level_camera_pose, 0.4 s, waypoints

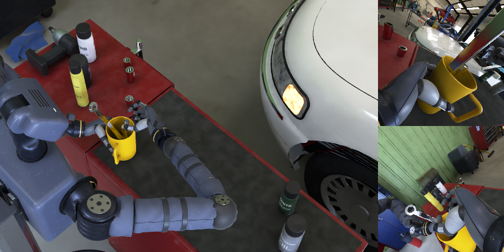R -195 1576 1110, -94 27 21, 20 -4 98, 17, tips 17 25 107, 18 69 108, 7 44 74, -10 40 66, -21 39 60. L -219 1721 1115, 80 30 -52, -55 1 -83, 93, tips 15 9 124, 20 -102 125, 4 -96 126, -13 -96 123, -27 -93 108. Camera 1791, 1 83 56, 100 -1 0
R451894527406527521520496598017t500500500i500500500m500500500r500500500l500500500 L445930529580530448445501417093t500500500i500500500m500500500r500500500l500500500

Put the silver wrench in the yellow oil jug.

R453893527406527521520496598016t501501500m500500499 L445930529579530448445500417079t501485503i500506501m500510499r500503500
